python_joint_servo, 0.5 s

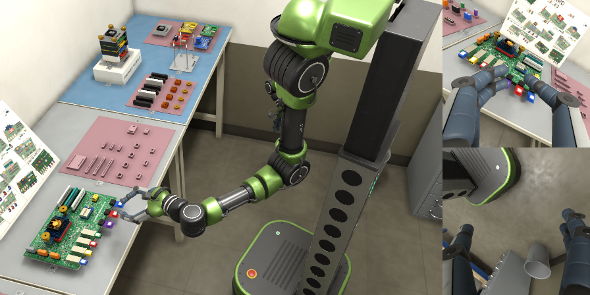R joints 35 19 32 -4 -109 -6, 293 -378 680, -26 18 -95, 83 -46 -31, 126, tips 0 -75 146, 12 74 147, -12 74 147. L joints 65 -13 104 87 -75 30, 430 536 998, 83 44 -34, 54 -77 32, 22, tips 0 20 145, 12 -21 147, -12 -19 146. Torso joints 715. Base. Camera -212 1034 2000, 37 -61 -70, -84 -54 2
right.servo_j([0.613, 0.333, 0.557, -0.065, -1.904, -0.098])
right.gripper.move(0.126)
right.move_thumb(0.000, -0.075, 0.146)
right.move_index(0.012, 0.074, 0.147)
right.move_middle(-0.012, 0.074, 0.147)
left.servo_j([1.142, -0.219, 1.808, 1.514, -1.302, 0.516])
left.gripper.move(0.022)
left.move_thumb(0.000, 0.020, 0.145)
left.move_index(0.012, -0.021, 0.147)
left.move_middle(-0.012, -0.019, 0.146)
torso.move(0.715)
base.move(0.000, 0.000, 0.000)

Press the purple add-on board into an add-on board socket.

right.servo_j([0.613, 0.332, 0.558, -0.065, -1.904, -0.098])
left.servo_j([1.146, -0.223, 1.818, 1.515, -1.307, 0.520])
left.gripper.move(0.024)
left.move_thumb(0.000, 0.021, 0.145)
left.move_index(0.012, -0.020, 0.147)
left.move_middle(-0.012, -0.020, 0.146)
